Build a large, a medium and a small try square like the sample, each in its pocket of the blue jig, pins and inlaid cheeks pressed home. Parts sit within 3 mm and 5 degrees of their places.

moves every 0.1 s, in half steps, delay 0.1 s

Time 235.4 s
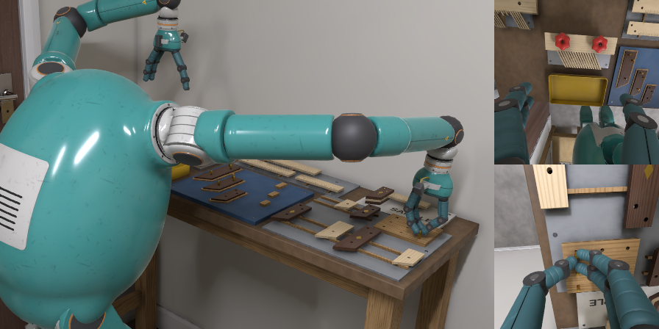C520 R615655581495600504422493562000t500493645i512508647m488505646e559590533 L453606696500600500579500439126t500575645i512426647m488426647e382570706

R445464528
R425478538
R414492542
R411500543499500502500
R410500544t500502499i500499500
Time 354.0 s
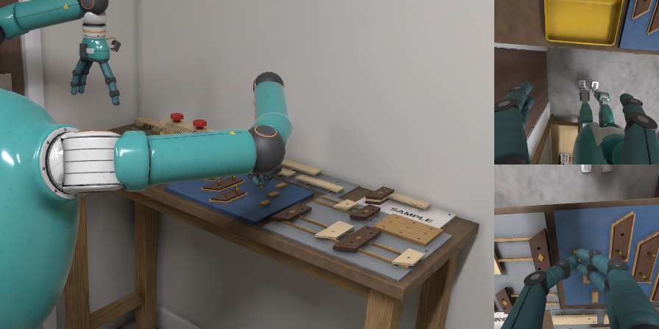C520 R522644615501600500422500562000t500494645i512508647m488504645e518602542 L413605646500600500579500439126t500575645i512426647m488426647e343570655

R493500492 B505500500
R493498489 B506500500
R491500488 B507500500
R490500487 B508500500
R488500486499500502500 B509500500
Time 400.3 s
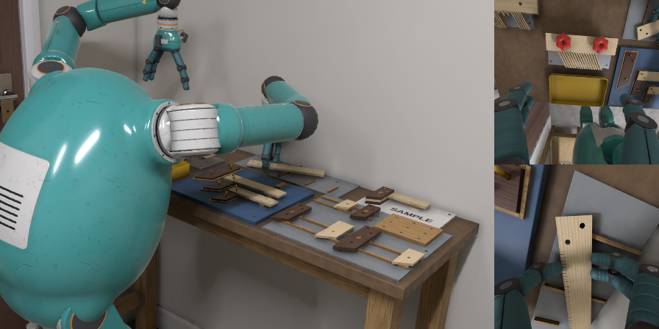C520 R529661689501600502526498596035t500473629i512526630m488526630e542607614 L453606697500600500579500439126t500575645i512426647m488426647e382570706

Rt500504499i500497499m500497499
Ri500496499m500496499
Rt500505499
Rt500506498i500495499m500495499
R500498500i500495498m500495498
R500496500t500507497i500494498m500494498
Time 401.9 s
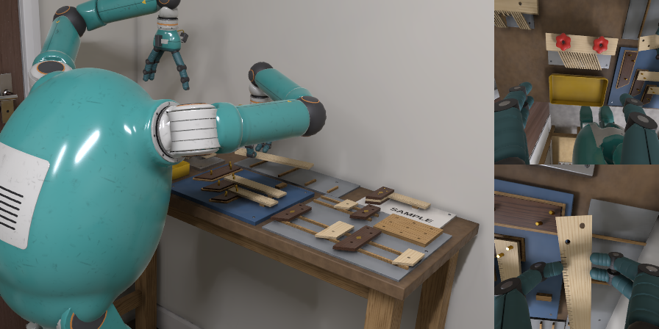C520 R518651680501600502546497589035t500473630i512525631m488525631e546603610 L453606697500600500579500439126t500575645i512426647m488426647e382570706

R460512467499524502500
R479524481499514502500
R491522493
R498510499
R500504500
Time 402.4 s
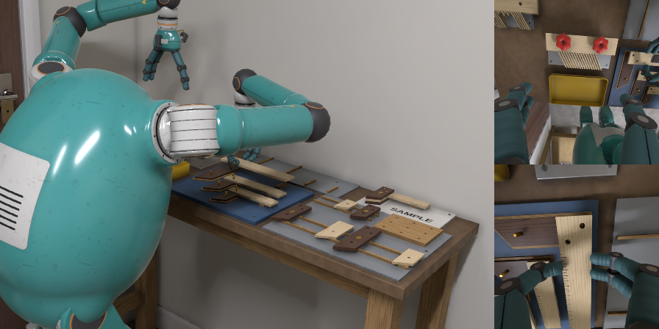C520 R509655672501600502562498578035t500473630i512525631m488525631e548606607 L453606697500600500579500439126t500575645i512426647m488426647e382570706

hold
hold
hold
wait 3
R502500501498500499500
R502502501
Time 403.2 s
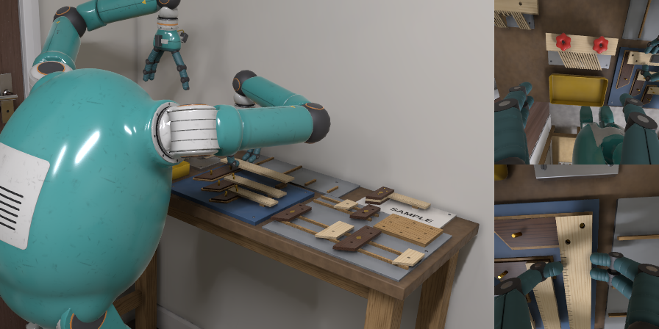C520 R509655672501600502562498579035t500473630i512525631m488525631e548606607 L453606697500600500579500439126t500575645i512426647m488426647e382570706

R500504500
R500504500
R500504500
R500504500
R500504500
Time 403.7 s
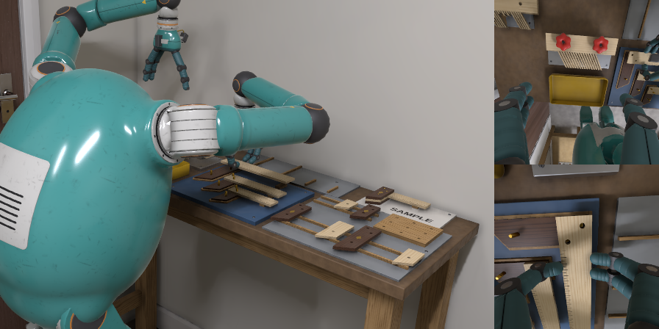C520 R510656672501600501562498579035t500473630i512525631m488525631e548606607 L453606697500600500579500439126t500575645i512426647m488426647e382570706

R500504500
hold
hold
hold
R500506500t500507497i500490497m500498500
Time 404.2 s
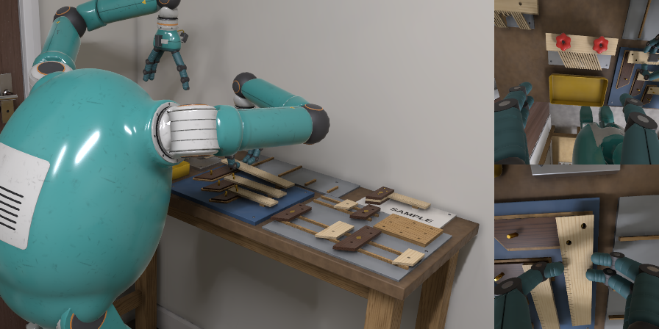C520 R510657672501600501562498579031t500475629i512527631m488519628e548607607 L453606697500600500579500439126t500575645i512426647m488426647e382570706

R500512500
R500514500
R500518500
R500520500
R500520500t500505499i500492499
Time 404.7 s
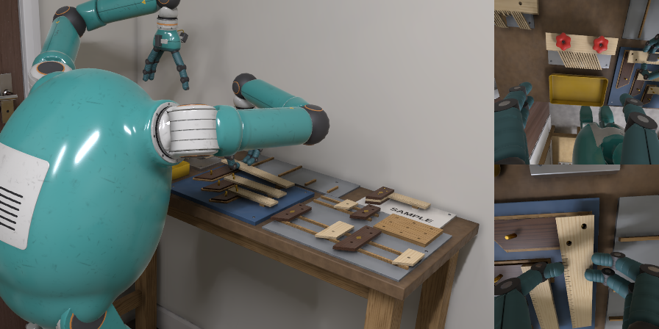C520 R509657672502600502562497578030t500475628i512527630m488518628e548607607 L452606697500600500579500439126t500575645i512426647m488426647e382570706

R500520500t500502500i500497500
Rt500499501i500500501m500501500
Rt500498500i500502501m500503500
Rt500497500i500504501m500504501
Rt500495500i500505502m500505502
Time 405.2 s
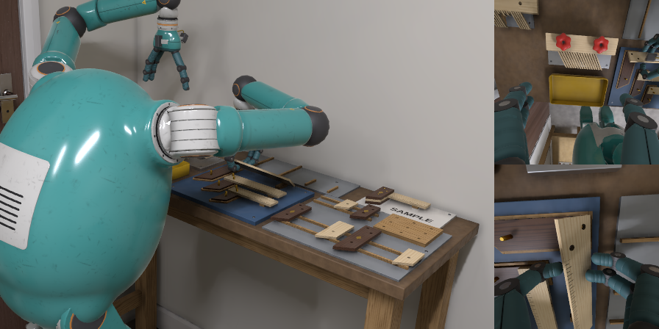C520 R510659672502600502562498578033t500473628i512528630m488519626e548608607 L453606697499600500579500439126t500575645i512426647m488426647e382570706

Rt500496501i500503501m500511504
Rt500497501i500501500m500512504
Ri500499499m500512504
hold
Rm500501501
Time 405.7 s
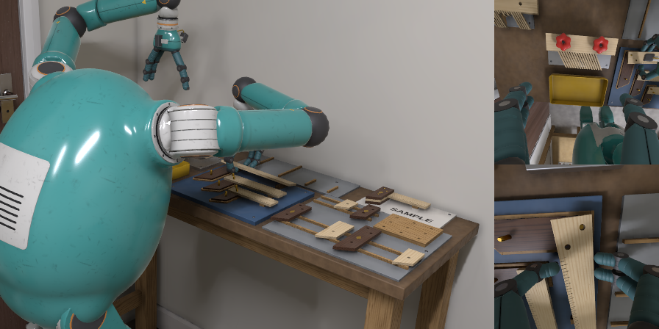C520 R510660672502600501562498579046t500469629i512531631m488533631e548608607 L453606697500600500579500439126t500575645i512426647m488426647e382570706

Rm500497499
Rm500496499
hold
hold
R500498500494498508500
R502494501489494514500
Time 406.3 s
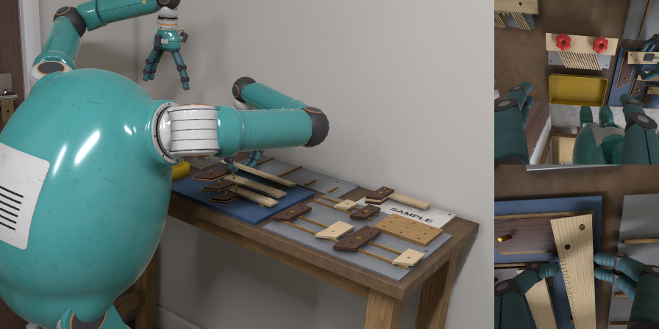C520 R510660672501600501562498579045t500469629i512531630m488531631e548608607 L453606697500600500579500439126t500575645i512426647m488426647e382570706

R502494501488494519500
R502492501488494519500
R503494500488494516500
R502496501490496513500
hold
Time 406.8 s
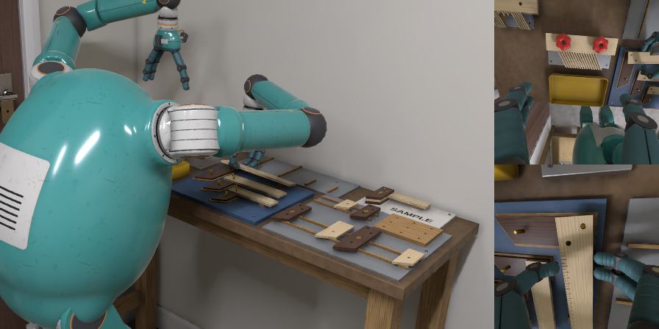C520 R510658672486599490556516581045t500469629i512531630m488531630e546609609 L453606697500600500579500439126t500575645i512426647m488426647e382570706

hold
R500500500500500500500
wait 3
R502500501t500506500i500496500m500496500
Ri500495500m500495500
Rt500506500i500495500m500495500
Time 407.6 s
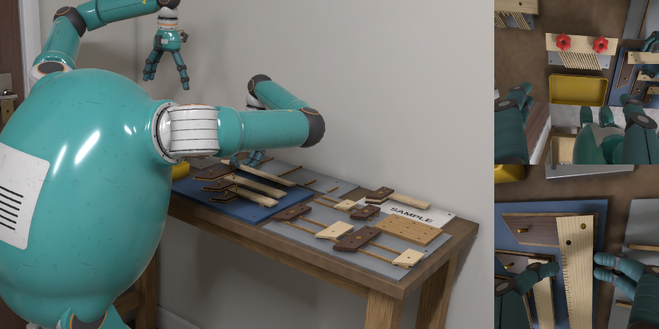C520 R510658672484598487555520581043t500469629i512530630m488530630e546609609 L453606697500600500579500439126t500575645i512426647m488426647e382570706

Ri500495500m500495500
Rt500498500i500499500m500499500
Rt500501499i500498499m500498499
hold
R498500499t500503499i500497499m500497499
R498498499
R500498500
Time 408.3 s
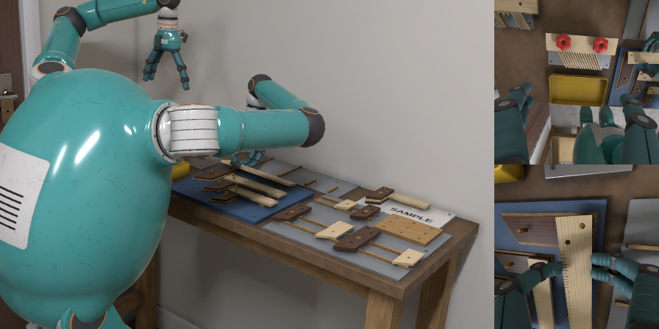C520 R510658672484598487555520581035t500473629i512526630m488526630e546609609 L453606697500600500579500439126t500575645i512426647m488426647e382570706

Rt500503499
Rt500504499i500496499m500496499
hold
Rt500505498i500495499
R500498500
R500496500t500507497i500494498m500494498
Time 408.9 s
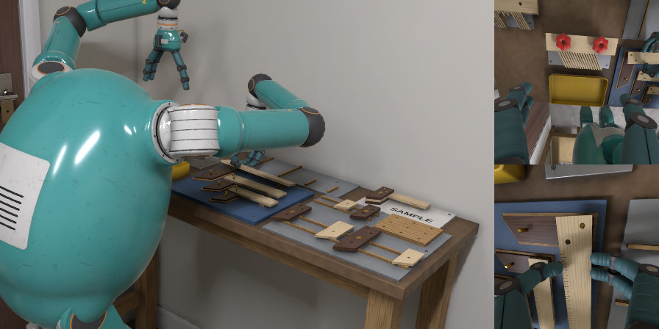C520 R510657672484598487555520581035t500473629i512525631m488525630e546609609 L453606697500600500579500439126t500575645i512426647m488426647e382570706

R500494500
R500494500
R498494499506502492500t500508497i500493498m500493498
R498494496512504484500
R496494495513506483500
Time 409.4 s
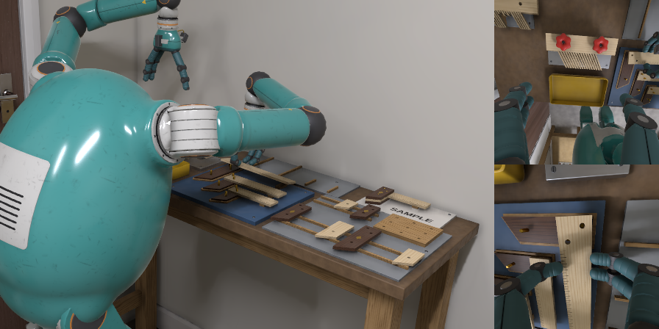C520 R510656672488599491557515581035t500473630i512525631m488525631e546608609 L453606697500600500579500439126t500575645i512426647m488426647e382570706

R495496496513506483500
R497498498511506486500e506486492
R498498499510504490500
hold
hold
